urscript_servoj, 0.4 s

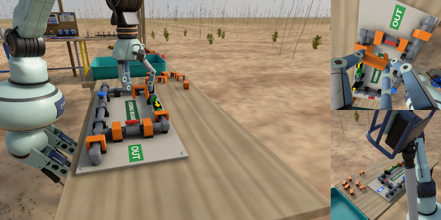R joints 46 33 76 7 65 144, 397 -417 994, 0 -1 -100, -98 22 0, 29, tips 0 -56 146, 5 4 147, -4 4 147. Torso joints 251. Base. Camera 373 -1011 1197, 20 88 -43, 98 -22 -1
servoj([0.8050, 0.5818, 1.3186, 0.1211, 1.1305, 2.5123])
rq_move(202)
set_thumb([0.000, -0.056, 0.146])
set_index([0.005, 0.004, 0.147])
set_middle([-0.004, 0.004, 0.147])
set_torso([0.251])
set_base([0.000, 0.000, 0.0000])

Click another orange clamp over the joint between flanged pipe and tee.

servoj([0.9360, 0.3972, 1.7458, 0.1537, 0.9140, 2.1607])
rq_move(169)
set_thumb([0.000, -0.010, 0.133])
set_index([-0.037, -0.021, 0.097])
set_middle([0.037, -0.021, 0.097])
set_base([0.000, 0.000, 0.0001])
